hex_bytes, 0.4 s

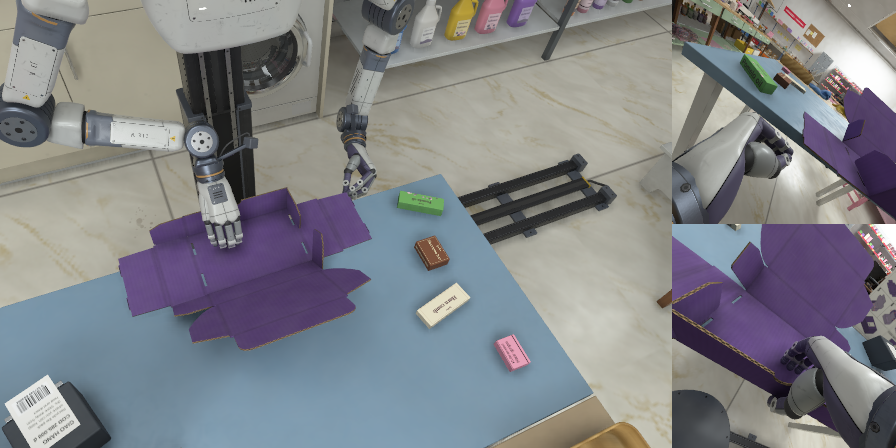R -151 1019 691, 0 100 2, 40 2 -92, 51, tips 15 14 124, 20 82 125, 4 78 125, -12 79 122, -28 81 109. L 124 1060 852, -51 25 -82, -85 0 52, 0, tips 13 -45 123, 20 -51 126, 4 -51 124, -13 -51 122, -27 -53 109. Base. Camera 1856, 7 81 57, 100 -9 0

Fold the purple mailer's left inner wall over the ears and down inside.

80880C7FE800800800A6F7FE8367FD7F47D67FA8007DC7F78007E48007FF7E9800800800800800800800FFF7F38B485380D79882E7FE7DD81F800800800800800800800800800
